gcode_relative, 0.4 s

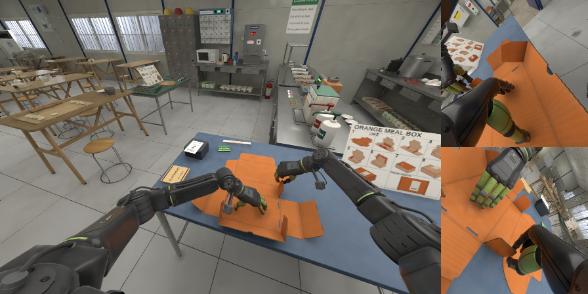R 635 -124 61, 22 1 -97, -4 100 0, 5, tips 15 31 124, 15 60 126, 7 43 74, -10 40 66, -21 39 59. L 470 4 15, 9 -1 -100, -17 99 -2, 96, tips 15 10 122, 21 -106 124, 4 -106 125, -13 -107 122, -28 -104 102. Base. Camera 105 24 625, 76 23 -61, 29 -96 0

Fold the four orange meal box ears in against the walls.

T1 G91 G1 X-0.7 Y-0.1 Z-1.3 A0.0 B0.0 C0.0 S0.0
T1 M100 (thumb) -0.8 4.8 0.0
T1 M100 (index) 0.4 -6.1 0.2
T2 G91 G1 X0.0 Y0.0 Z0.0 A0.0 B0.0 C0.0 S86.6
